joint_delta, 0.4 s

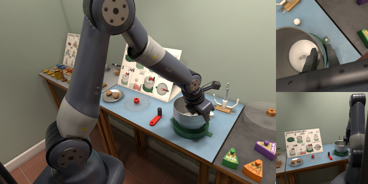R joints 47 35 98 1 22 -1, 402 -370 892, 29 -31 -91, -73 -68 0, 24. Torso joints 474. Base. Camera -202 -328 1390, 79 30 -53, 29 -95 -11

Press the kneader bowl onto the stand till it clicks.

R476465418483698535476 B500500500
